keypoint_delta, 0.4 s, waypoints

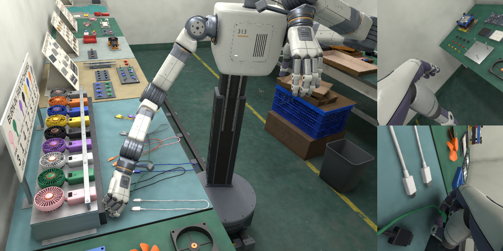R -237 783 662, -60 77 -23, 36 1 -93, 1, tips 20 36 104, 18 60 107, 7 45 63, -10 43 56, -22 42 51. L 279 293 691, 0 100 0, -4 0 100, 96, tips 15 12 123, 21 -106 124, 4 -106 125, -13 -107 122, -28 -104 102. Base. Camera 791, 3 54 84, 100 -5 0

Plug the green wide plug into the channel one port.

R491500497500501502496501510t500516492i504480489m500500501r500500500l501499500 L497500500501500499501500499 B500500500
